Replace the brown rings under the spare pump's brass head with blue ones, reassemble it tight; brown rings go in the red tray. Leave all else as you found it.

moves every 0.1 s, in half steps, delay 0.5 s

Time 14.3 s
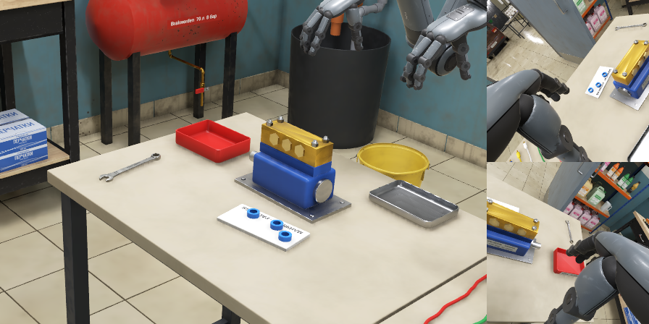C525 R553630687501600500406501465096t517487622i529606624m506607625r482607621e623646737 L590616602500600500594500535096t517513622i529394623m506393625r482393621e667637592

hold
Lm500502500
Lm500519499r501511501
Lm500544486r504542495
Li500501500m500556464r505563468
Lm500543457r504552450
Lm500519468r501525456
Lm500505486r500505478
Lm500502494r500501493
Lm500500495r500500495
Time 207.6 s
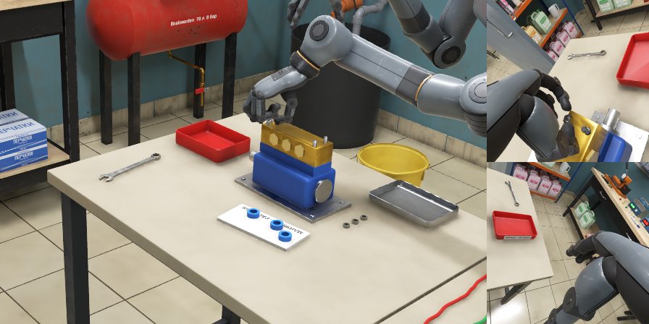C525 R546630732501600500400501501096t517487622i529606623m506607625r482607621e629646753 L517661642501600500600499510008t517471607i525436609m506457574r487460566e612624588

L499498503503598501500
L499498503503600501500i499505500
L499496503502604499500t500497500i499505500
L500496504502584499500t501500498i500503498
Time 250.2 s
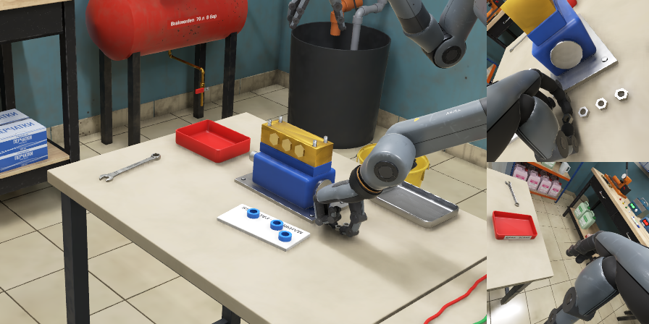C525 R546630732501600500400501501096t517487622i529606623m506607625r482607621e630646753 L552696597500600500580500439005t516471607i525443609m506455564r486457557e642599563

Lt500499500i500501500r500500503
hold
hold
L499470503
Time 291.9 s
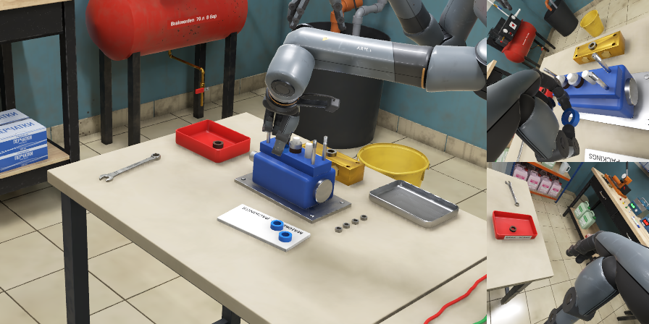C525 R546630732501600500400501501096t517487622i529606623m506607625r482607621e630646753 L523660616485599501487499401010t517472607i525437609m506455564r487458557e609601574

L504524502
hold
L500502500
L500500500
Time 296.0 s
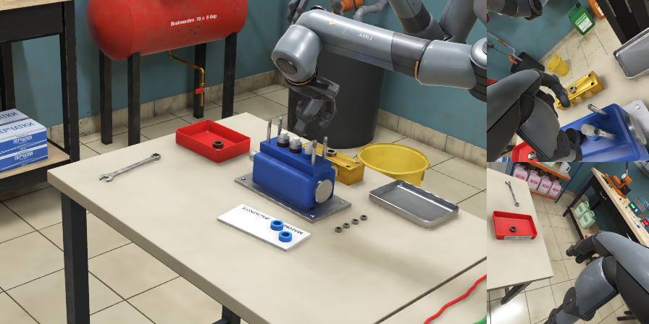C525 R546630732501600500400501501096t517487622i529606623m506607625r482607621e630646753 L539657634488599508446500416019t517479608i526430609m506456575r487459567e608602576

L527570556
L520556544
L512542523
L504528507
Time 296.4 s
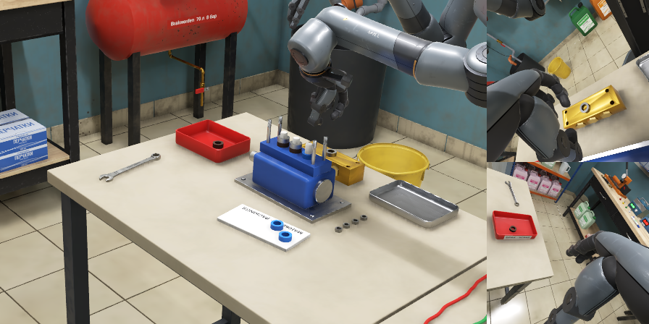C525 R546630732501600500400501501096t517487622i529606623m506607625r482607621e630646753 L547663653489599507446500416019t517479608i526430609m506456575r487459567e607607579

L503514501
hold
hold
hold
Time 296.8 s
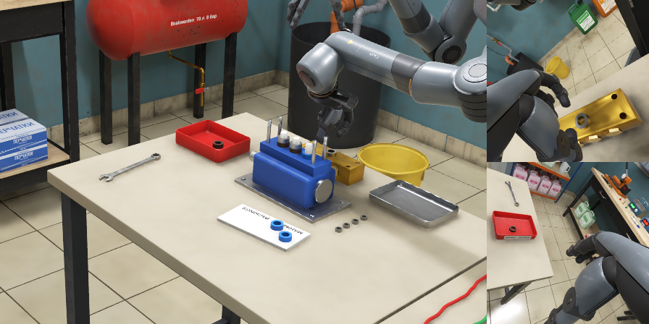C525 R546630732501600500400501501096t517487622i529606623m506607625r482607621e630646753 L552676664489599508446500416019t517479608i526430609m506456575r487459567e607616585

hold
L499500498
L499504498
L498506501
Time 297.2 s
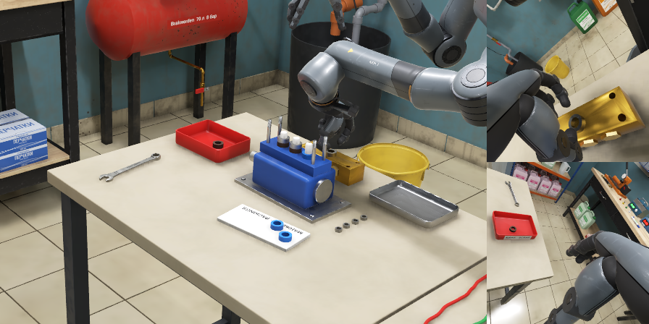C525 R546630732501600500400501501096t517487622i529606623m506607625r482607621e630646753 L553682666489599508446500416019t517478608i526430609m506456575r487459567e607617586

L498508501
L500508500
L500510500
L500510500
L500508500
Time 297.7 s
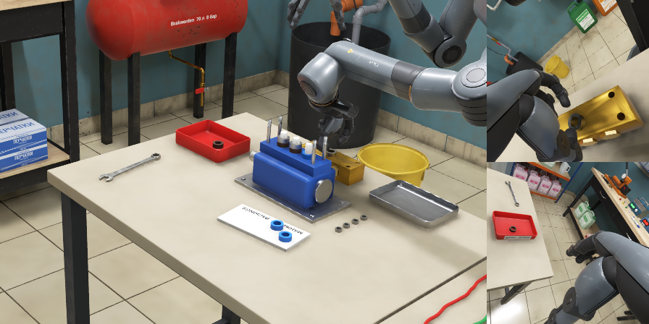C525 R546630732501600500400501501096t517487622i529606623m506607625r482607621e630646753 L553682666488599508446500416019t517479608i526430609m506456575r487459567e607617586

L501508502
L501510502
L500510500
L500508500
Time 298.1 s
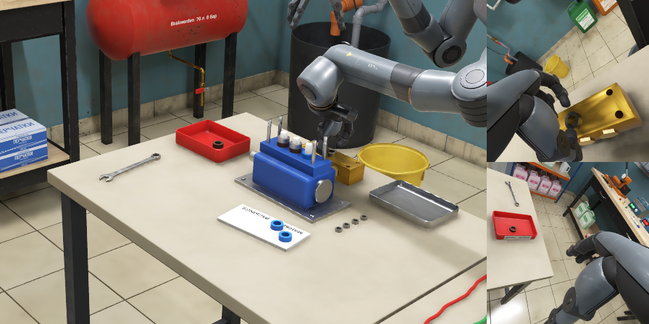C525 R546630732501600500400501501096t517487622i529606623m506607625r482607621e630646753 L553684666488599508446500416019t517479608i526430609m506456575r487459567e607618587

L500500500
hold
hold
hold
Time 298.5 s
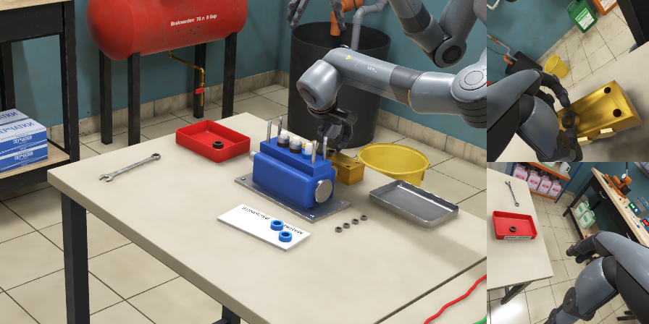C525 R546630732501600500400501501096t517487622i529606623m506607625r482607621e630646753 L553686666488599508446500416019t517479608i526430609m506456575r487459567e607619588

Li500499501
hold
Lt500497500i500502501
L501500497t500495500i500505500
hold
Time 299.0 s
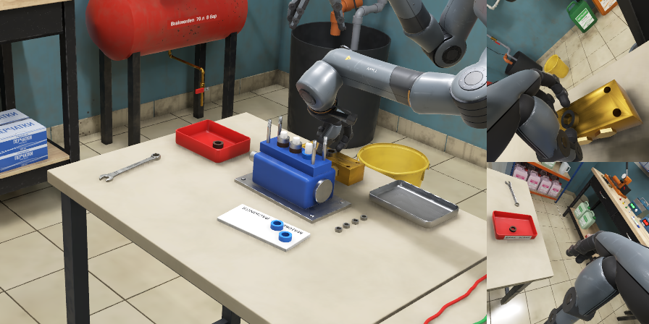C525 R546630732501600500400501501096t517487622i529606623m506607625r482607621e630646753 L553686666488599508446500416019t517478608i526430609m506456575r487459567e607619588

Lt500496500i500505500
Li500505500
Lt500500499i500501500
Lt500501499i500501499m500500499r500500499
Lt501498498i500503498m500500497r500500497
hold
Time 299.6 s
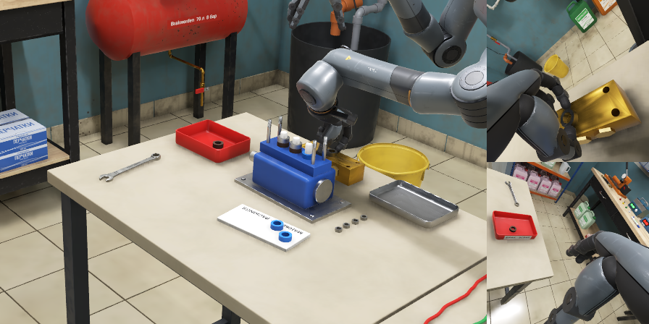C525 R546630732501600500400501501096t517487622i529606623m506607625r482607621e630646753 L553686666488599508446500416013t517475608i526434609m506456575r487459567e607619588

Lt501496499i500505499m500500497r500500497
Lm500500497r500500497
Lt500497499m500500497r500500497
Lt500496499i500505498m500500497r500500497
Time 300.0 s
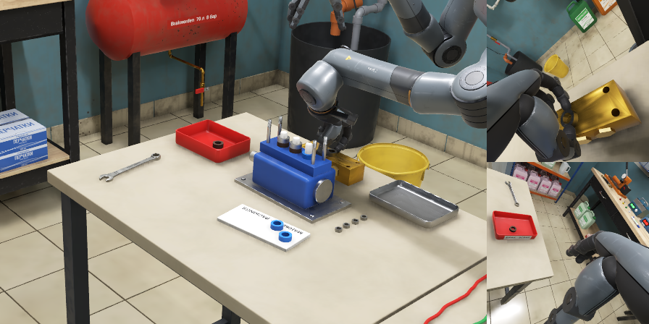C525 R546630732501600500400501501096t517487622i529606623m506607625r482607621e630646753 L553686666488599508446500416012t517475607i526436609m506456575r487459566e607619588

L500498500m500500497r500500497
L499478498
L497452495m500500497r500499497
L489430474
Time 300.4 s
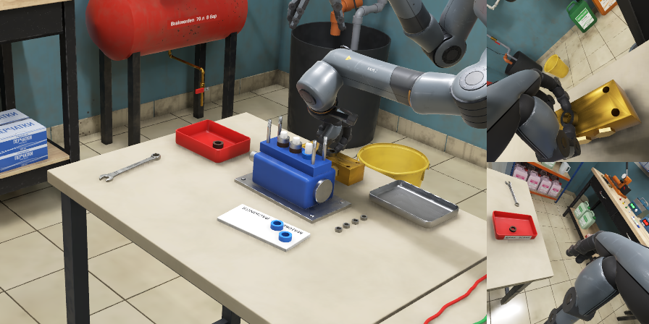C525 R546630732501600500400501501096t517487622i529606623m506607625r482607621e630646753 L553686666488599508446500416010t518473607i525437609m506456570r487459562e607619588

L481418453m500500497
L474414438m500499498r500499499
L471418433
L467428426
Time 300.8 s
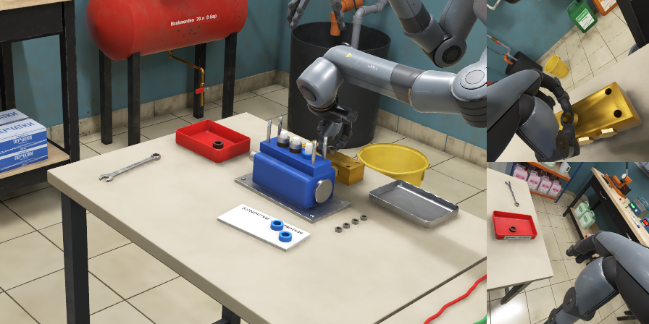C525 R546630732501600500400501501096t517487622i529606623m506607625r482607621e630646753 L553683666488599508446500416010t517473608i525437609m506456567r487459559e607618587

L464438421
L462458413
L460480407
L468510428
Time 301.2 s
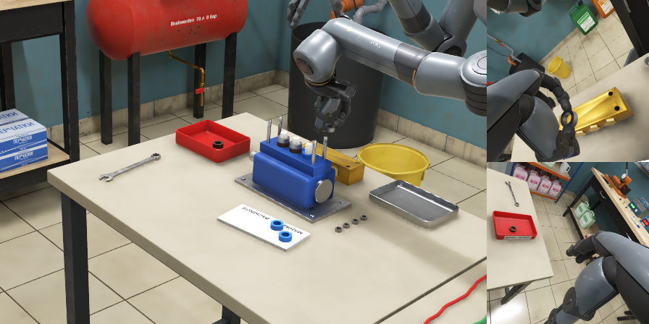C525 R546630732501600500400501501096t517487622i529606623m506607625r482607621e630646753 L549665655488599508446500416010t517473608i525437609m506455564r487458557e608611581

L479534454
L490540480
L497530495
L501516502
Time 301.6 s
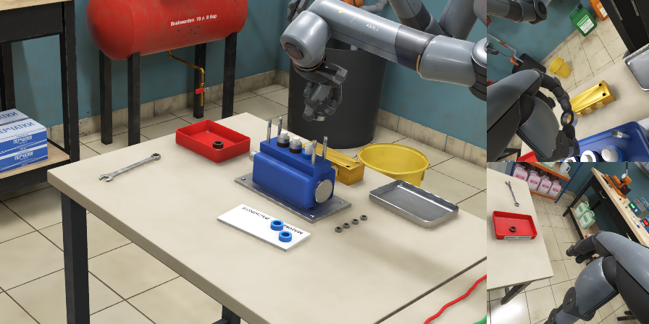C525 R546630732501600500400501501096t517487622i529606623m506607625r482607621e630646753 L541654638488599508446500416010t517473608i525437609m506455564r486458557e608603576

hold
hold
hold
L501504497
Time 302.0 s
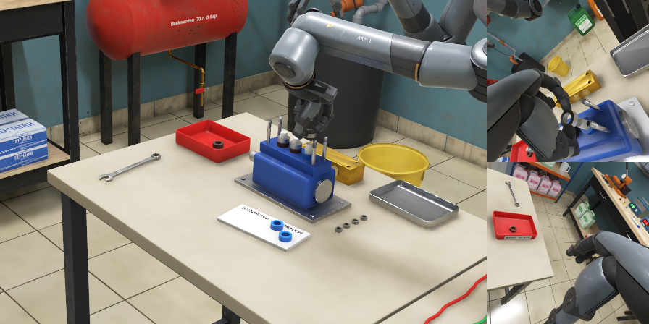C525 R546630732501600500400501501096t517487622i529606623m506607625r482607621e630646753 L537660628489599508446501416010t517473608i525437609m506455564r486458557e608603576

L501506497
L501508497
L500510500
L500510500
L500510500
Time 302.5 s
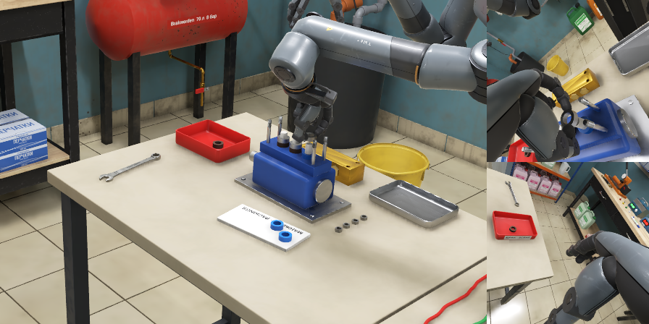C525 R546630732501600500400501501096t517487622i529606623m506607625r482607621e630646753 L537661629488599508446500416010t517473608i525437609m506455564r486458557e608604577

L500514500e498498501
L500516500
L500516500
L502516499t501497499i499504498
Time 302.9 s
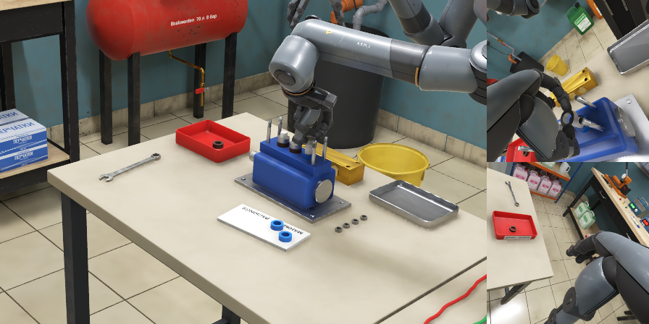C525 R546630732501600500400501501096t517487622i529606623m506607625r482607621e630646753 L537663628488599508446500416010t517473608i525437609m506455564r486458557e608605577

L500510500t501499500i500501500
Lt500501500i500499500
Lt500502500i500499500
Lt500502500i500498500
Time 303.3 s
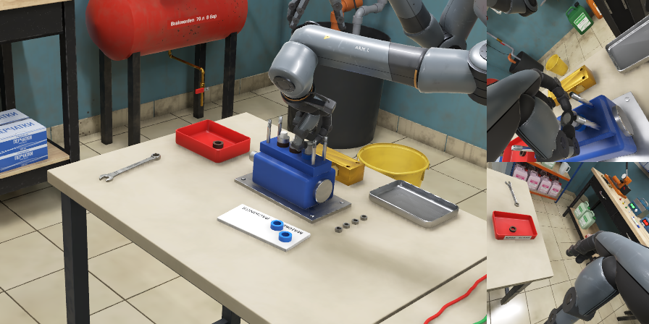C525 R546630732500600500400500501096t517487622i529606623m506607625r482607621e630646753 L537666628488599508446500416010t517473608i525437609m506455564r486458557e608605577

Lt500503500i500498500
Lt500505500i501494500m500500502r500501502
Lt500503500m500501505r500501505
Lm500500506r500501505
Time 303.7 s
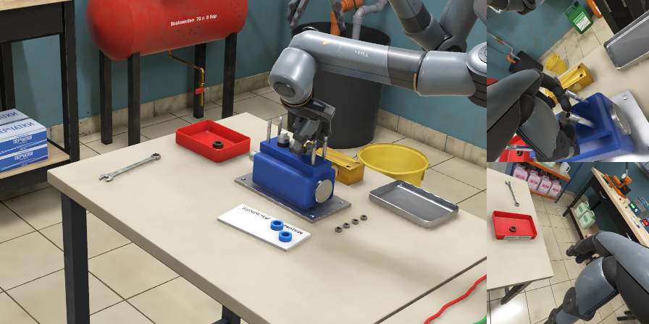C525 R546630732501600500400501501096t517487622i529606623m506607625r482607621e630646753 L537668628488599508446500416011t517473608i525436609m506455564r486458557e608606578

Lm500500506r500501506
Lm500500506r500501505
Lr500501504
Lt501500500m500501503
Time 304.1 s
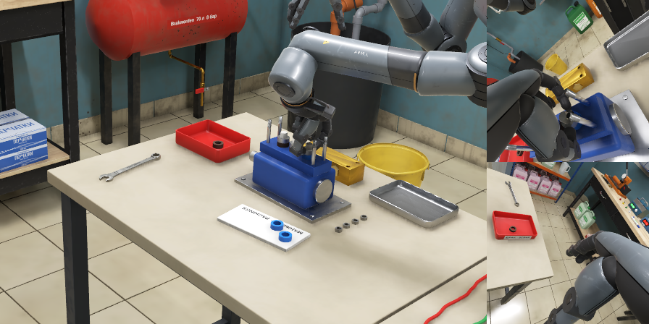C525 R546630732501600500400501501096t517487622i529606623m506607625r482607621e630646753 L537668628488599508446500416016t517477608i526433609m506455564r487458557e608606578

Lr500500501
Lm500500501r500500501
L502498499
L502482499
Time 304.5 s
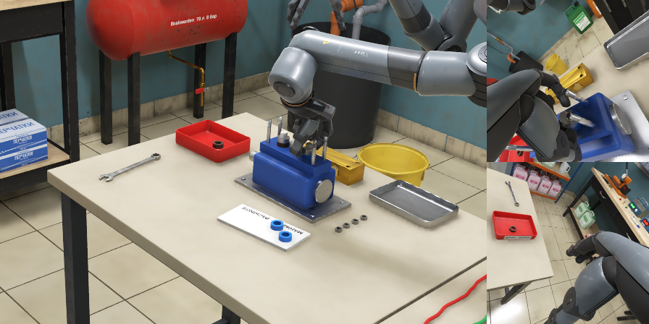C525 R546630732501600500400501501096t517487622i529606623m506607625r482607621e630646753 L537668628488599508446500416019t517478608i526429609m506456572r487460564e608606578

L500464500
L500464500
L500474500
L500486500
hold
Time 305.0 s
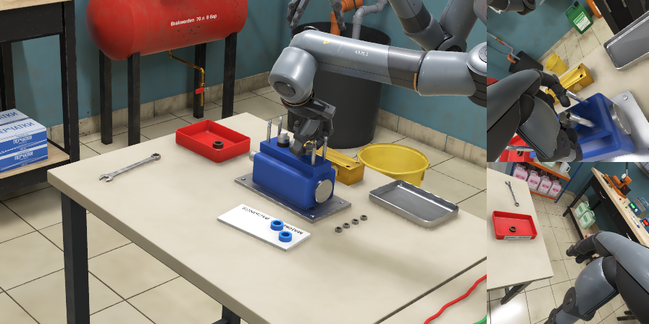C525 R546630732501600500400501501096t517487622i529606623m506607625r482607621e630646753 L537668628488599508446500416019t517478608i526429609m506456575r487460567e608606578

hold
hold
L494476509500498500500
L485460518500494500500
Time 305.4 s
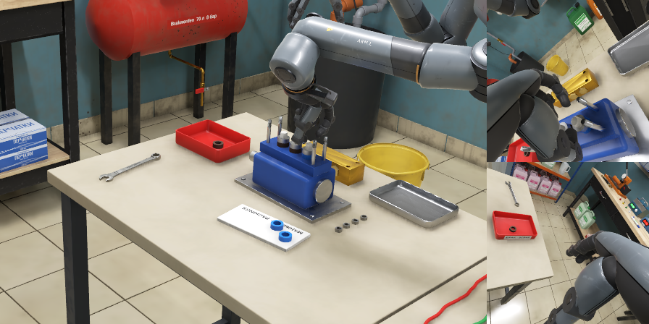C525 R546630732501600500400501501096t517487622i529606623m506607625r482607621e630646753 L537661628488599508446500416019t518478608i526429609m506456575r487460567e608603576

L472480531500488500500
L467514539500484500500
L477528528500488500500
L492526510
L500516500
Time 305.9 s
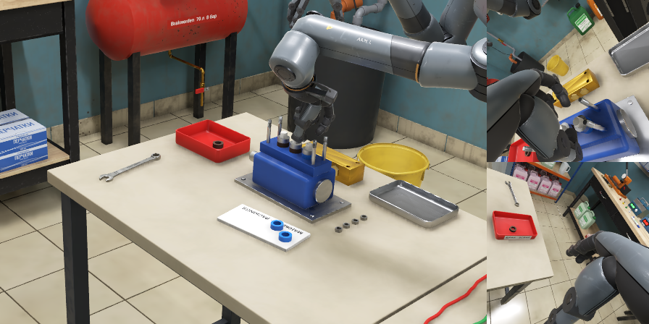C525 R546630732501600500400501501096t517487622i529606623m506607625r482607621e630646753 L536659629488599508446500416019t518478608i526429609m506456575r487460567e608603576

hold
hold
hold
L500524500
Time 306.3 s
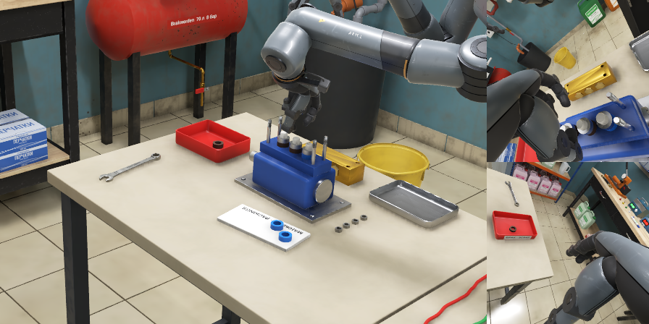C525 R546630732501600500400501501096t517487622i529606623m506607625r482607621e630646753 L531659635488599507454500411019t518478608i526429609m506456575r487460567e604604580

L500544500
L502538499
L500518500
L500506500
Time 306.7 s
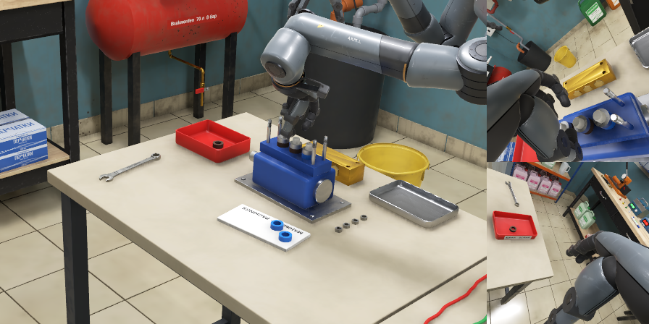C525 R547630732500600500400500501096t517487622i529606623m506607625r482607621e630646753 L531661635488599507454500411019t518478608i526429609m506456575r487460567e604605580

hold
Lt500497500i500503500
Lt500495500i500505500
Li500505500
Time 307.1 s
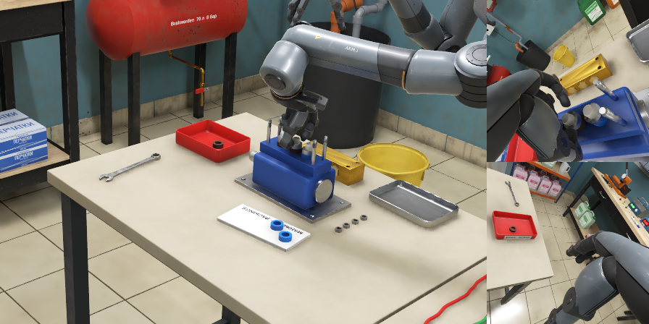C525 R546630732501600500400501501096t517487622i529606623m506607625r482607621e630646753 L531668635488599507454501411019t518478608i526429609m506456575r487460567e604608582

Li500505500
Lt500503500i500505500
Li500505500
Lt500501499i500501499
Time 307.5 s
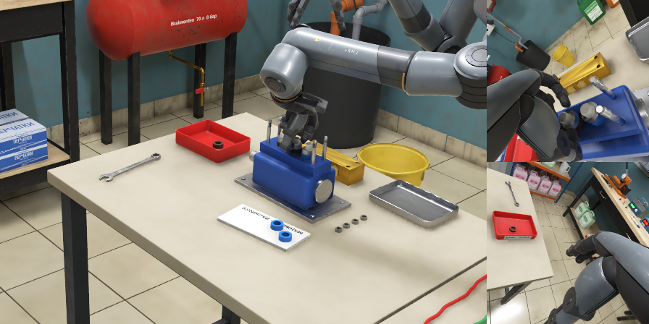C525 R546630732501600500400501501096t517487622i529606623m506607625r482607621e630646753 L531669635488599507454500411017t518477608i526430609m506456575r487460567e604608582

Lt500497499i500502499m500500499r500500499
Lt500494498i500503497m500500497r500500497
Li500504498
Lt501496499i500505498m500500497r500500497
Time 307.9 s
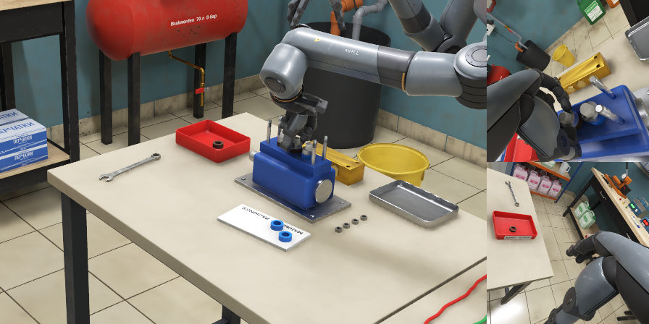C525 R546630732501600500400501501096t517487622i529606623m506607625r482607621e630646753 L531669635488599507454500411013t517476608i525437609m506456575r487460567e604608582

Lm500500497r500500497
Lt501497499m500500497r500500497
Lm500500497r500500497
hold
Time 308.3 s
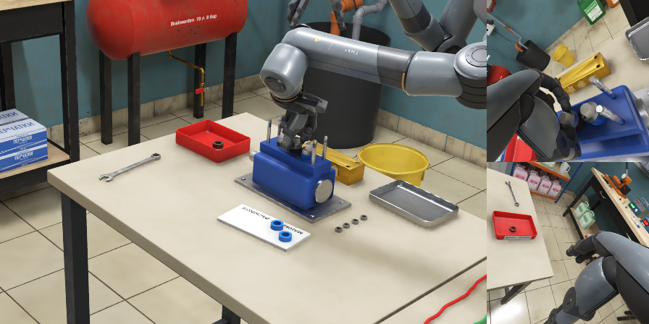C525 R546630732501600500400501501096t517487622i529606623m506607625r482607621e630646753 L531669635488599507454500411011t517474607i525438608m506456573r487460565e604608582

Lm500500497r500499497
L501496502
L501492502
L501486502m500500497r500499498
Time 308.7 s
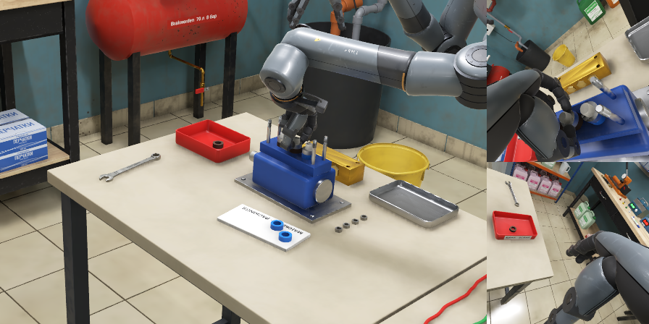C525 R546630732501600500400501501096t517487622i529606623m506607625r482607621e630646753 L531668635488599507454500411010t517473608i525438609m506456569r487460561e604608582

L501482502
L501478502
L501472502
L501454502e497478488
L508442509
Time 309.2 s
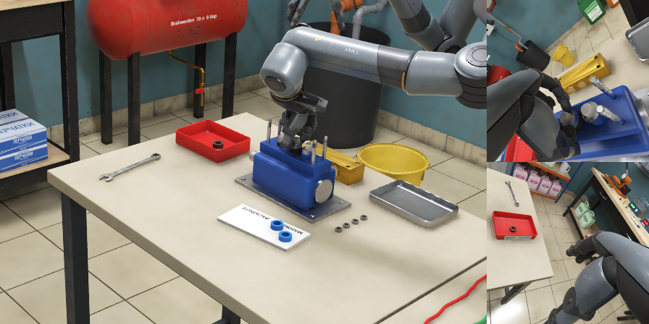C525 R546630732501600500400501501096t517487622i529606623m506607625r482607621e630646753 L531668635488599507454500411010t517473608i525438609m506456566r487459558e604608582

L533456543
L556484578
L564526590
L561560585
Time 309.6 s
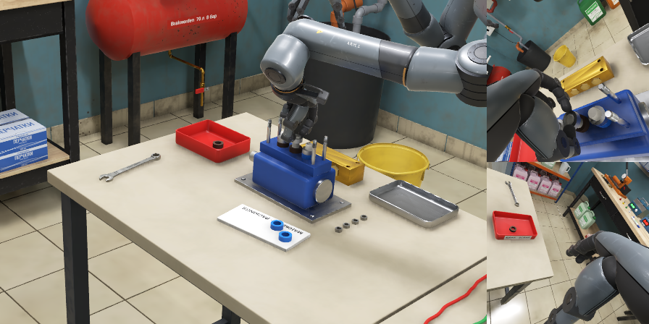C525 R546630732501600500400501501096t517487622i529606623m506607625r482607621e630646753 L531664635488599507454500411009t517473608i525438609m506456564r487458556e604606581

L555582579
L549590569
L540582555
L531566540
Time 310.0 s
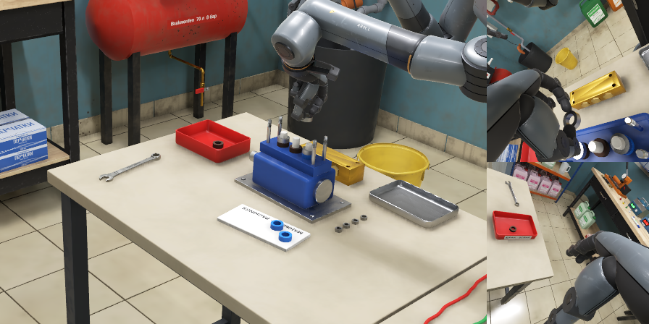C525 R546630732501600500400501501096t517487622i529606623m506607625r482607621e630646753 L537655644487599507454500411009t517473608i525438609m506456564r487458556e605604578

L515548521
L504532507
L500516500
hold
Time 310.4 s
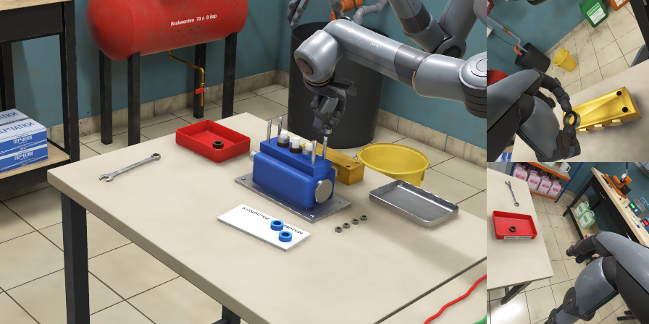C525 R546630732501600500400501501096t517487622i529606623m506607625r482607621e630646753 L548668660488599506454500411009t517473608i525438609m506456564r487458556e608613582

hold
hold
hold
L500510500
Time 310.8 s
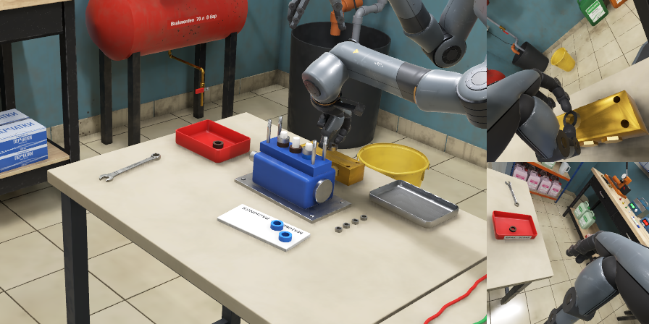C525 R546630732501600500400501501096t517487622i529606623m506607625r482607621e630646753 L553682667488599507454500411009t517473608i525438609m506456564r487458556e609618586

L500520500
L500516500
L500508500t500498499i500504499m500499500r500499500
Lt500499500i500501500
Lt500501500i500500501m500501500r500501500
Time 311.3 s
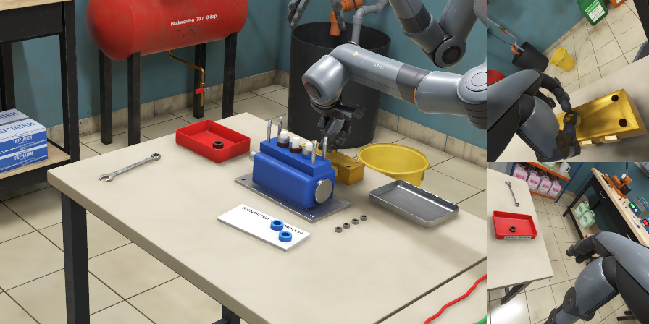C525 R546630732501600500400501501096t517487622i529606623m506607625r482607621e630646753 L553683667488599507454500411009t517473608i525438609m506456564r487458556e610619586

Lt500502500i500499500m500501500r500501500
Lt500503500i500498500
Lt500503501i500497500
Lt501506502i501492500m500500502r500500502
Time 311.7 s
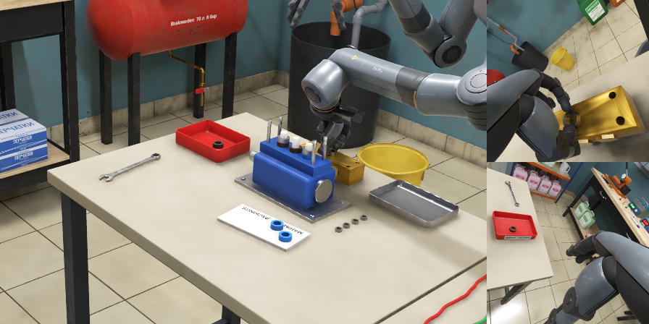C525 R547630732500600500400500501096t517487622i529606623m506607625r482607621e630646753 L553685667487599507454500411009t517473608i525438609m506456564r487458556e610619586

Lt501505500m500500506r500501505
Lt500502500i500495500m500501507r500501505
Lt500500499i500499500m500500506r500501506
Lt500498499m500500505r500500505
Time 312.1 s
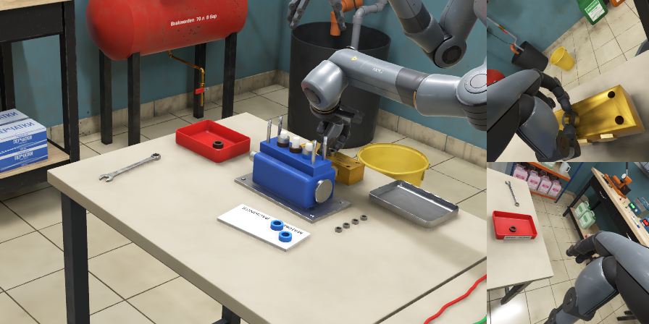C525 R546630732501600500400501501096t517487622i529606623m506607625r482607621e630646753 L553686667488599507454500411012t517475608i525437609m506456564r487458556e610620586

Lm500499504r500500504
Lr500500503
hold
hold
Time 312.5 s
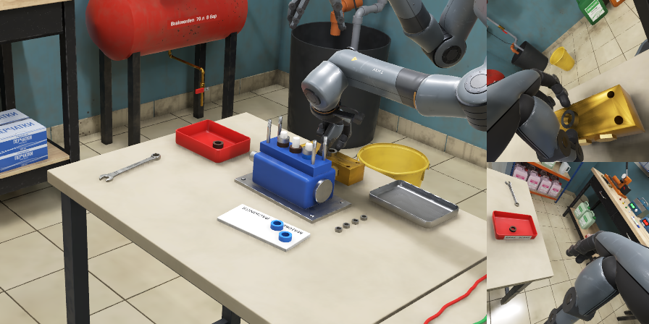C525 R546630732501600500400501501096t517487622i529606623m506607625r482607621e630646753 L553686667488599507454500411020t518480608i526429609m506457569r487459560e610620586

L497472495
L490442487e493470481
L476418468
L464408447
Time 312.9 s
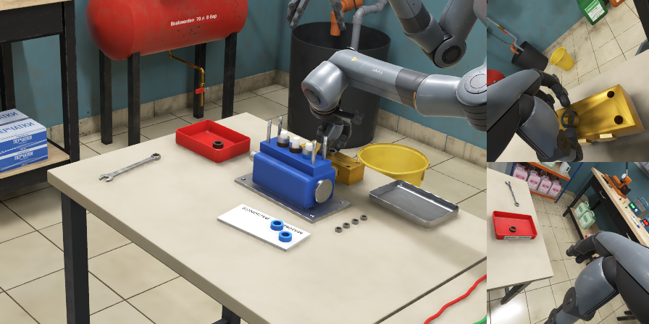C525 R546630732501600500400501501096t517487622i529606623m506607625r482607621e630646753 L553686667488599507454500411019t518478607i526429609m506456574r487460566e610620586

L456404435
L451410431
L443436420
L436468413
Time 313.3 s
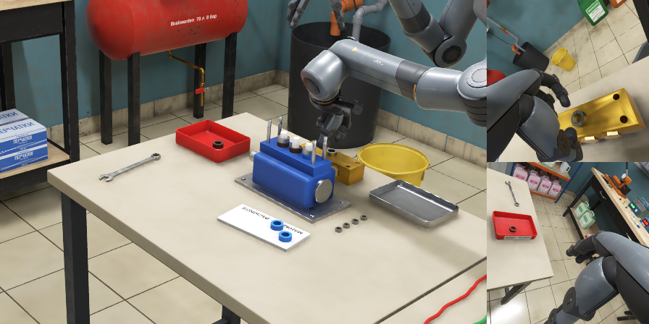C525 R546630732501600500400501501096t517487622i529606623m506607625r482607621e630646753 L552678665487599507454500411019t518478607i526429609m506456574r487460567e609617584

L444498422
L460520445
L480528470
L495526491
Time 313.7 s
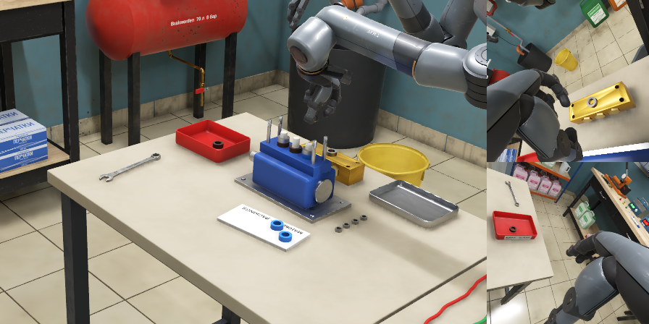C525 R546630732501600500400501501096t517487622i529606623m506607625r482607621e630646753 L542658650487599507454500411019t518478607i526429609m506456574r487460567e607607579

hold
L501504502
hold
hold
